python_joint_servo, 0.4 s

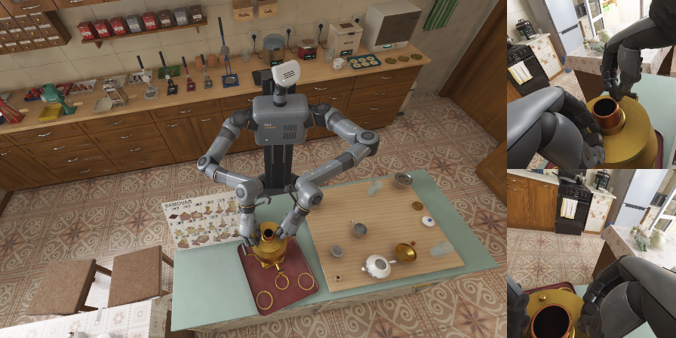R joints 54 46 -40 103 39 -84 83, 682 -129 279, 15 31 -94, 92 -40 1, 17, tips 17 31 123, 25 64 124, 6 65 124, -14 43 57. L joints 90 53 -80 98 85 -44 52, 641 -29 280, -13 -32 -94, -91 41 -1, 17, tips 17 -31 123, 25 -65 125, 6 -64 124, -14 -42 57. Torso joints 612. Base. Camera 1034 -65 1238, -60 -7 -80, -1 100 -8
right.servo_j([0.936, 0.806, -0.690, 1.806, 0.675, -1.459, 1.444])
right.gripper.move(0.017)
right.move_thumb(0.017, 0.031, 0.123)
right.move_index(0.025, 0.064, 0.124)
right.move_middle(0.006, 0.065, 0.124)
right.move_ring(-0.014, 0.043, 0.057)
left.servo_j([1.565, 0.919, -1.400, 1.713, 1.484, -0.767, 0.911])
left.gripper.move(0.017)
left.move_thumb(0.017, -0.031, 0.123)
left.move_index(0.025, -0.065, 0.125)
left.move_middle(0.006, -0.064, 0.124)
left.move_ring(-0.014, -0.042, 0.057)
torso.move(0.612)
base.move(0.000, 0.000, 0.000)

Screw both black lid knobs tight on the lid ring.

right.servo_j([0.923, 0.854, -0.614, 1.747, 0.940, -1.287, 1.018])
right.gripper.move(0.019)
right.move_thumb(0.017, 0.030, 0.123)
right.move_index(0.025, 0.065, 0.124)
right.move_middle(0.006, 0.066, 0.124)
right.move_ring(-0.013, 0.042, 0.057)
left.servo_j([1.598, 0.914, -1.467, 1.822, 1.134, -0.908, 1.527])
left.gripper.move(0.020)
left.move_thumb(0.017, -0.030, 0.123)
left.move_index(0.025, -0.067, 0.125)
left.move_middle(0.006, -0.065, 0.124)
left.move_ring(-0.013, -0.042, 0.057)
